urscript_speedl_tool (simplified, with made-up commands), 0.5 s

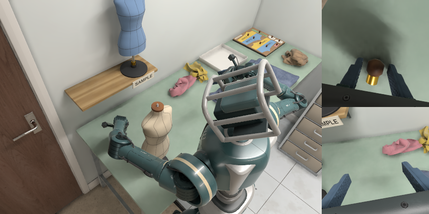R 327 836 997, -59 65 48, 63 0 77, 100. L -212 1180 804, -19 98 8, 43 1 90, 48. Base. Camera 1201, 3 74 68, 100 -4 0

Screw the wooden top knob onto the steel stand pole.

right: speedl(in_tool([0.000, 0.000, 0.000, 0.00, 0.00, 0.00]), a=5)
right: rq_move(24)
left: speedl(in_tool([0.000, 0.001, 0.004, 0.00, 0.00, 0.00]), a=5)
left: rq_move(236)
set_base([0.000, 0.000, 0.000])
